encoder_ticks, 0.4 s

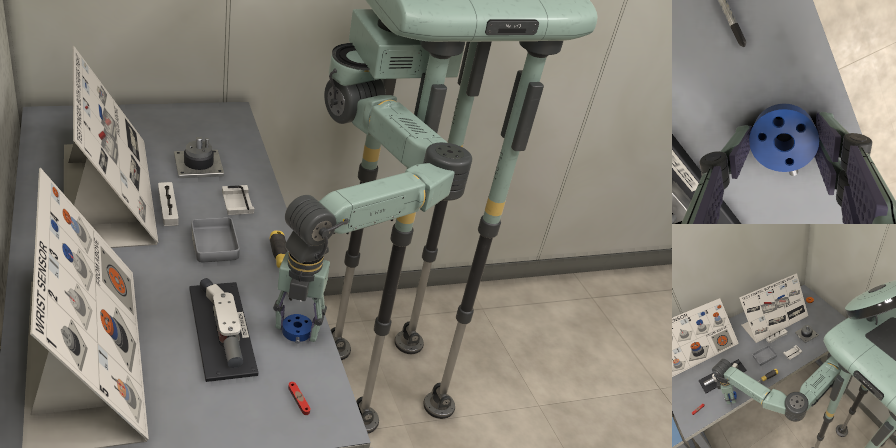R joints -109 92 87 88 88 93 137, 468 512 20, 0 0 -100, -89 45 0, 56. Torso joints 589. Base. Camera 815 1570 1075, -28 -76 -59, -96 27 11
809,3098,3035,3052,3048,3106,3612,56,589,0,0,2048

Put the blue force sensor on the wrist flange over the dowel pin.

812,3138,3000,3042,3011,3143,3613,48,589,0,0,2048
